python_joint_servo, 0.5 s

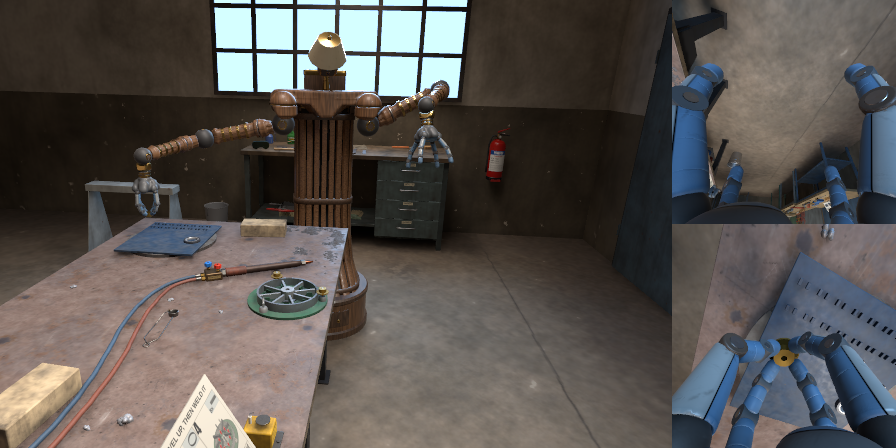R joints 94 79 -90 65 79 -86 -90, 432 -917 877, 0 0 -100, 48 88 0, 24, tips 0 -21 178, 23 -1 179, 1 22 179, -23 1 179. L joints 95 117 -84 127 102 -64 -3, 550 479 1163, 32 4 -95, -75 62 -23, 195, tips 0 110 179, 110 0 179, 0 -110 179, -110 0 179. Torso joints 312. Base. Camera 2772 -172 1571, -95 9 -31, 8 100 3
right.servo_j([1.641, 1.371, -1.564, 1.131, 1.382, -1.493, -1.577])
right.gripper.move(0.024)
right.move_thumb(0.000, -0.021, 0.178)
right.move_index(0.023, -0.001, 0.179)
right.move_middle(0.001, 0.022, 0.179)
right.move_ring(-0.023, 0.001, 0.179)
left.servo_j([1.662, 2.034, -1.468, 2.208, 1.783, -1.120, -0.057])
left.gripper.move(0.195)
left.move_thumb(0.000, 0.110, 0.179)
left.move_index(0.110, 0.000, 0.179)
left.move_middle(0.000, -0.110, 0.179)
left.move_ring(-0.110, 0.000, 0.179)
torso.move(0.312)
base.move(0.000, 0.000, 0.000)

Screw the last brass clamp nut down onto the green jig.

right.servo_j([1.646, 1.412, -1.552, 1.150, 1.418, -1.527, -1.569])
right.gripper.move(0.009)
right.move_thumb(0.000, -0.002, 0.166)
right.move_index(-0.009, 0.000, 0.158)
right.move_middle(0.000, -0.009, 0.158)
right.move_ring(0.008, 0.000, 0.158)
